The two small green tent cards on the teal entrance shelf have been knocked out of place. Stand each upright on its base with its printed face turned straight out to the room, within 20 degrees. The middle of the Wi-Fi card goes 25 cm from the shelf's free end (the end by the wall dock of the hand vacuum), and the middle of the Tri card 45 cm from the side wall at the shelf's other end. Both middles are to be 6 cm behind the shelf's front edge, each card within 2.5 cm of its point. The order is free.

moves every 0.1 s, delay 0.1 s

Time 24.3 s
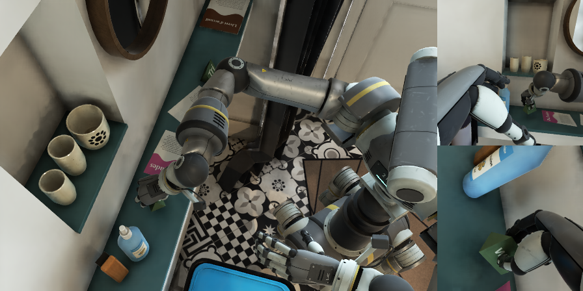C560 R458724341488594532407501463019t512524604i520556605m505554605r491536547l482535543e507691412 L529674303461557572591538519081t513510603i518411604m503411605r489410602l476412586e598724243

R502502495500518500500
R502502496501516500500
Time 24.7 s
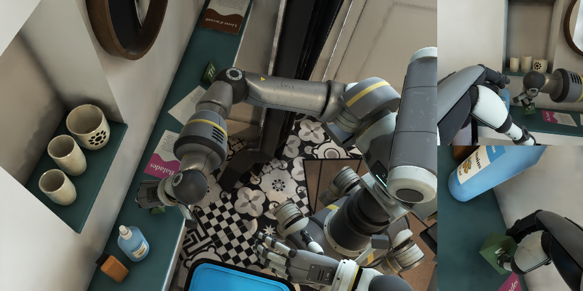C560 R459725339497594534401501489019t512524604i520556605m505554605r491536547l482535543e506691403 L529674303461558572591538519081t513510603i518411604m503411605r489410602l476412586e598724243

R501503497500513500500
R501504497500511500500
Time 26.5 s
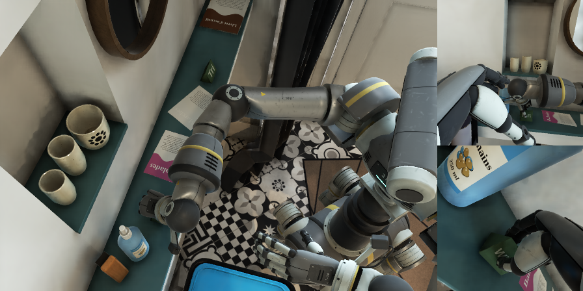C560 R460733336509594533403501525021t512522604i520556606m505554605r491536547l482535543e506691391 L529674303461557572591538519081t513510603i518411604m503411605r489410602l476412586e598724243

Rt500499500i500502500m500502500
Rt500495500i500506500m500505500r500500501
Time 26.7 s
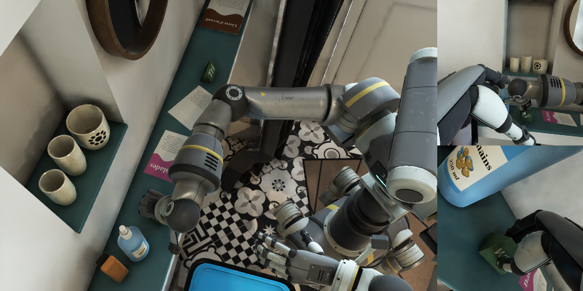C560 R460733336509594533403501525022t512522604i520557606m505555605r491536547l482535543e506691391 L529674303461557572591538519081t513510603i518411604m503411605r489410602l476412586e598724243

Rt500495500i500505500m500506500r500498502l500499503
Rr500499505
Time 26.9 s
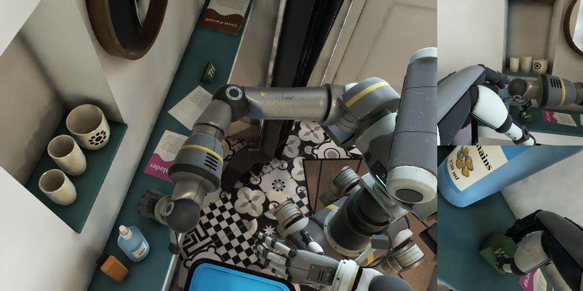C560 R460733336509594533403501525025t512521604i520559606m505557605r491536547l482535543e506691391 L529674303461557572591538519081t513510603i518411604m503411605r489410602l476412586e598724243

Rr500499504l501498505
Rl501499503
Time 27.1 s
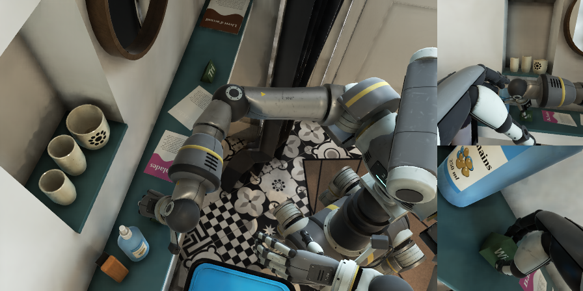C560 R460733336509594533403501525032t512517604i520562606m505561605r491534549l481534545e506691391 L529674303461557572591538519081t513510603i518411604m503411605r489410602l476412586e598724243

Rr500500502l500500502
R501495498t500497500i500503500m500503500l500500501
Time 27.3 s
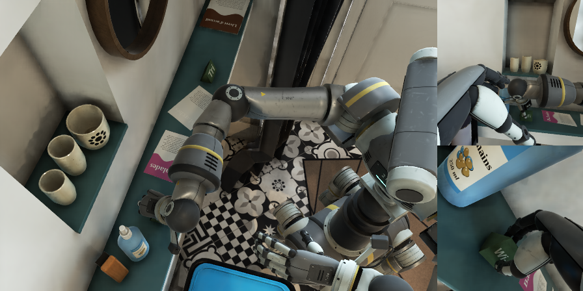C560 R460733336509594533403501525033t512517604i520562606m505562605r491534552l482533548e506691391 L529675303461557572591538519081t513510603i518411604m503411605r489410602l476412586e598724243

R502487494t500493500i500506500m500507500r500500502l500500501
R504475489t500491500i500508500m500509500l501500501e504483489
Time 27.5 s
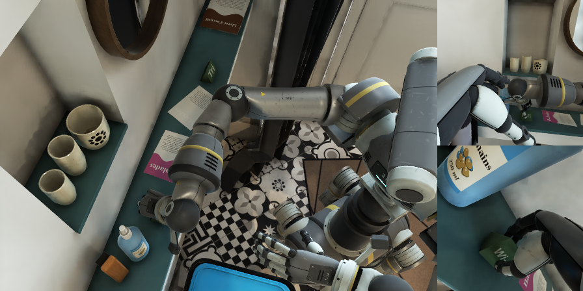C560 R460732336509594533403501525034t512516604i520563606m505563605r491534553l482533548e506691391 L529675303461558572591538519081t513510603i518411604m503411605r489410602l476412586e598724243

R506464484r500500502l501500501e509468483
R507457482m500503500e513462480
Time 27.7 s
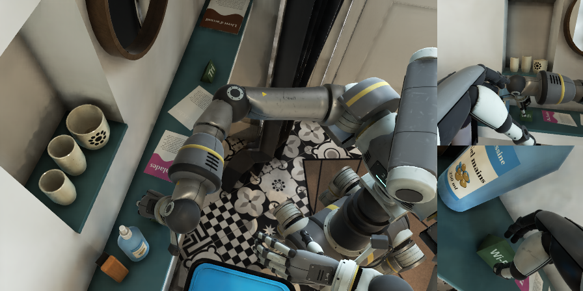C560 R461727334509594533403501525044t512511604i520568606m505568605r491534554l482533549e506688389 L529675303461558572591538519081t513510603i518411604m503411605r489410602l476412586e598724243

R508455481l500500501e515464478
R506462484e513475481
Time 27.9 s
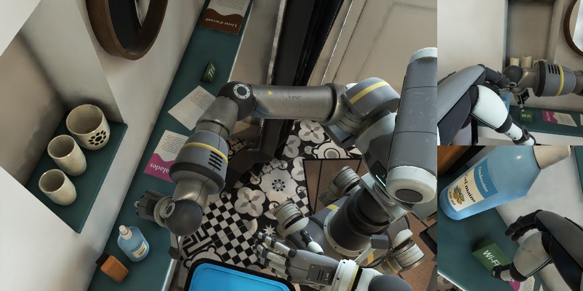C560 R462718330509594533403501525051t512508604i520571606m505571605r491534555l482533549e509679384 L529674303461557572591538519081t513510603i518411604m503411605r489410602l476412586e598724243

R504473489e509485486
R502485494
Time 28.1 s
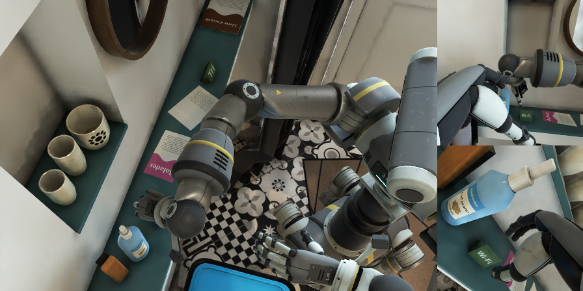C560 R464709326509594533403501525051t512507604i520571606m505571605r491534555l482533550e512673380 L529674303461557572591538519081t513510603i518411604m503411605r489410602l476412586e598724243

hold
hold
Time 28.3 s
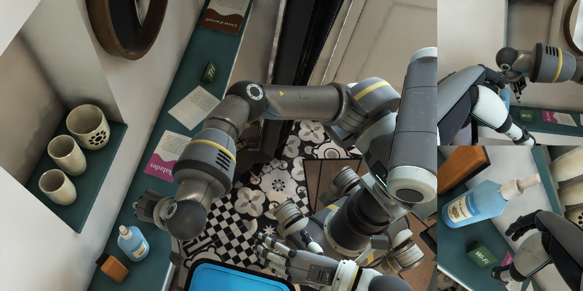C560 R464705325509594533403501525051t512507604i520571606m505571605r491534555l482533550e513671378 L529674303461557572591538519081t513510603i518411604m503411605r489410602l476412586e598724243

R500500500
hold
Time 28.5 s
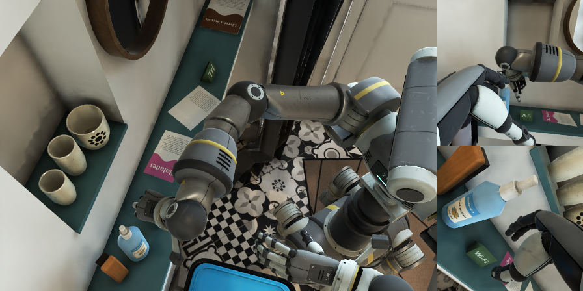C560 R464705325509594533403501525051t512507604i520571606m505571605r491534555l482533550e514671378 L529675303461557572591538519081t513510603i518411604m503411605r489410602l476412586e598724243

hold
R500500500
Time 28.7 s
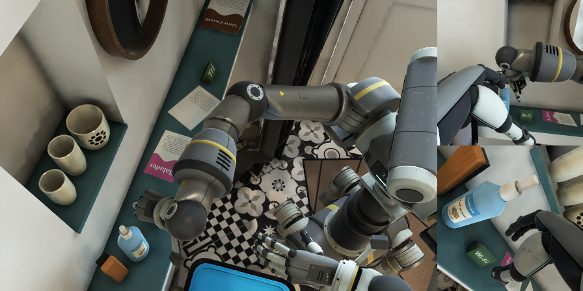C560 R464705325509594533403501525051t512507604i520571606m505571605r491534555l482533550e514671378 L529675303461557572591538519081t513510603i518411604m503411605r489410602l476412586e598724243

hold
hold
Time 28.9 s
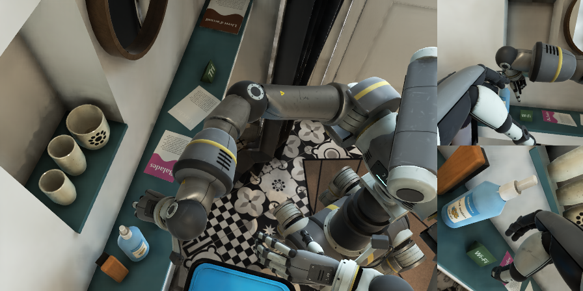C560 R464705325509594533403501525051t512507604i520571606m505571605r491534555l482533550e514671378 L529674303461557572591538519081t513510603i518411604m503411605r489410602l476412586e598724243

hold
hold
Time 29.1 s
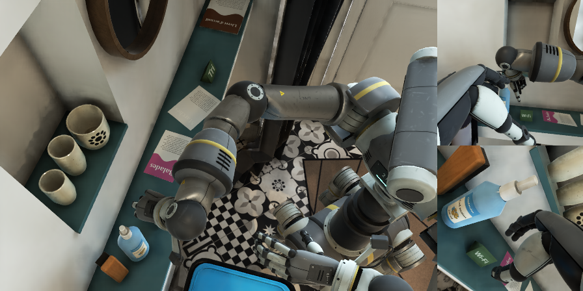C560 R464705325509594533403501525051t512507604i520571606m505571605r491534555l482533550e514671378 L529675303461557572591538519081t513510603i518411604m503411605r489410602l476412586e598724243

hold
hold
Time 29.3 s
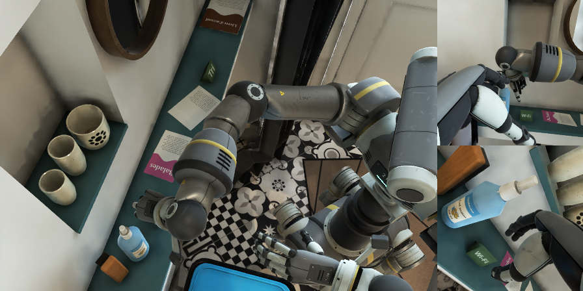C560 R464705325509594533403501525051t512507604i520571606m505571605r491534555l482533550e514671378 L529674303461557572591538519081t513510603i518411604m503411605r489410602l476412586e598724243

hold
hold
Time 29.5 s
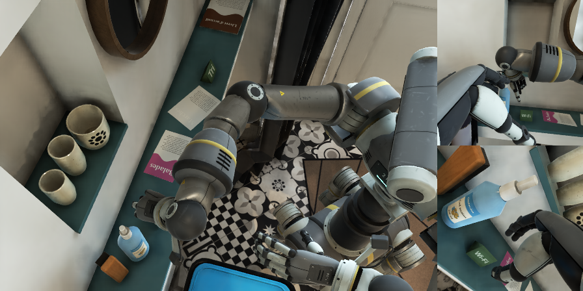C560 R464705325509594533403501525051t512507604i520571606m505571605r491534555l482533550e514671378 L529675303461557572591538519081t513510603i518411604m503411605r489410602l476412586e598724243

hold
hold
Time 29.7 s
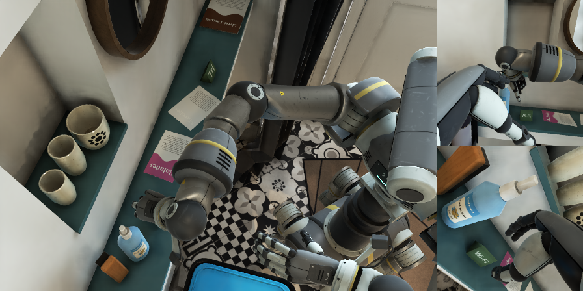C560 R464705325509594533403501525051t512507604i520571606m505571605r491534555l482533550e514671378 L529674303461557572591538519081t513510603i518411604m503411605r489410602l476412586e598724243

done
